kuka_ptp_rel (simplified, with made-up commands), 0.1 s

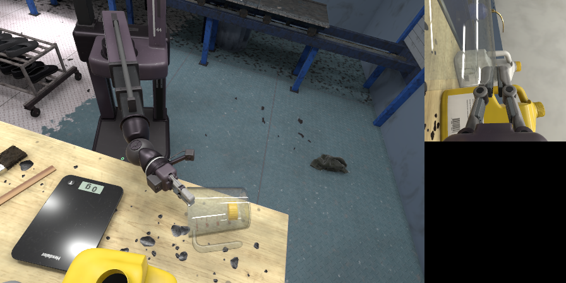R joints -11 108 93 106 -26 -16, 873 249 127, 79 59 13, -12 -5 99, 4. Torso joints 503. Camera 1121 190 629, -63 20 -75, 14 98 15

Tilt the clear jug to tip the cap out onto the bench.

PTP_REL {A1 0.16, A2 0.5, A3 0.6, A4 -0.23, A5 -0.43, A6 1.05}
GRIP(0.0)
